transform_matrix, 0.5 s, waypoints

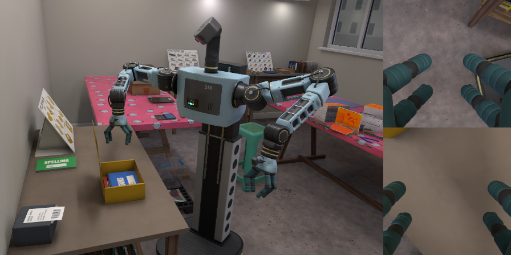R 304 -345 132, 6 6 -100, 45 -89 -2, 79, tips 19 -48 131, 19 48 131, -19 47 131, -19 -47 131. L 340 392 151, 32 -8 -95, -24 -97 0, 30, tips 19 23 131, 19 -23 131, -19 -23 131, -19 23 131. Base. Camera 1297 702 729, -80 -50 -34, -55 83 6
right matrix: 0.892 0.448 0.061 0.304 0.445 -0.894 0.057 -0.345 0.080 -0.023 -0.997 0.132; gripper: 0.079; thumb: 0.019 -0.048 0.131; index: 0.019 0.048 0.131; middle: -0.019 0.047 0.131; ring: -0.019 -0.047 0.131
left matrix: 0.917 -0.244 0.316 0.340 -0.231 -0.970 -0.078 0.392 0.325 -0.001 -0.946 0.151; gripper: 0.030; thumb: 0.019 0.023 0.131; index: 0.019 -0.023 0.131; middle: -0.019 -0.023 0.131; ring: -0.019 0.023 0.131
base: 0.000 0.000 0.000

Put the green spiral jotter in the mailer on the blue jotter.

right matrix: 0.994 -0.103 0.031 0.347 -0.103 -0.994 0.019 -0.472 0.029 -0.022 -0.999 0.130; gripper: 0.103; thumb: 0.019 -0.061 0.131; index: 0.019 0.062 0.131; middle: -0.019 0.061 0.131; ring: -0.019 -0.061 0.131
left matrix: 0.917 -0.244 0.314 0.340 -0.229 -0.970 -0.083 0.392 0.325 0.004 -0.946 0.151; gripper: 0.029; thumb: 0.019 0.024 0.131; middle: -0.019 -0.024 0.131
base: 0.000 0.000 0.001
